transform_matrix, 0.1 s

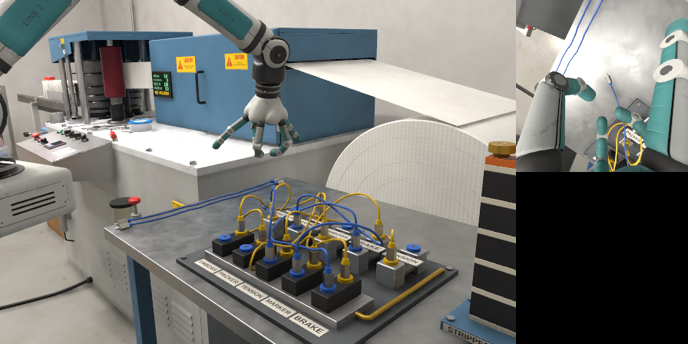R 639 -205 953, 13 19 -97, -59 -77 -23, 40, tips 0 -28 132, 112 -37 130, 17 23 133, -16 23 133, -112 -36 129. Base. Camera -289 -756 1189, 82 50 -26, 51 -86 -3
matrix: 0.793 -0.595 0.130 0.639 -0.609 -0.771 0.188 -0.205 -0.011 -0.228 -0.973 0.953; gripper: 0.040; thumb: 0.000 -0.028 0.132; index: 0.112 -0.037 0.130; middle: 0.017 0.023 0.133; ring: -0.016 0.023 0.133; little: -0.112 -0.036 0.129
base: 0.000 0.000 0.000

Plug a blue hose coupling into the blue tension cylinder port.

matrix: 0.682 -0.708 0.183 0.647 -0.731 -0.660 0.174 -0.201 -0.002 -0.253 -0.968 0.899; gripper: 0.041; index: 0.113 -0.037 0.129; ring: -0.017 0.024 0.132; little: -0.112 -0.037 0.128
